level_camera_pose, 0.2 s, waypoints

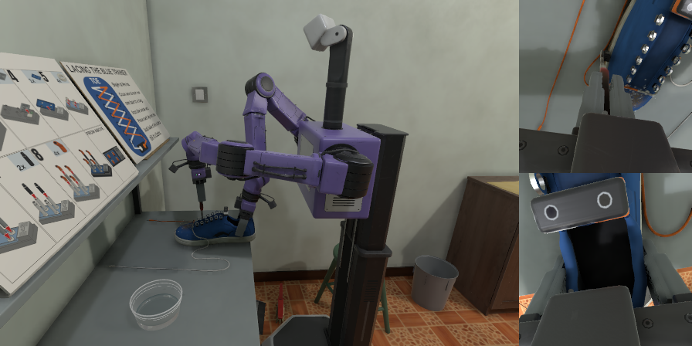R -63 524 927, -29 96 -2, -5 1 100, 73. L -213 426 976, 8 100 0, 23 -2 -97, 9. Base. Camera 567, 1 31 95, 100 -2 0
R484631482471596498495501600073 L447606494508600500523498403009 B500500500

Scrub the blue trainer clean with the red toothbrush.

R484633482473596499497500600063 L454607494509600497529494405000
